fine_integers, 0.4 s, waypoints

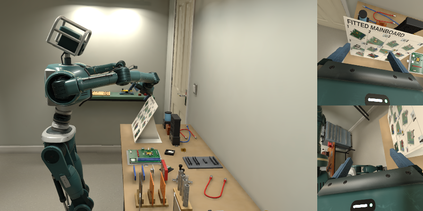R 436 180 352, -45 66 -61, 85 12 -51, 110. L 430 500 337, 58 5 -81, 7 -100 -1, 110. Base. Camera 415 -1809 740, 8 97 -23, 100 -7 5
43625,18046,35215,-16420,-15030,-1552,11000,42975,50010,33685,-29654,-1004,-9470,11000,0,0,0

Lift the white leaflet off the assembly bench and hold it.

43642,18052,35203,-16419,-15027,-1550,11000,42991,50015,33669,-29654,-1005,-9472,11000,3595,6619,-152
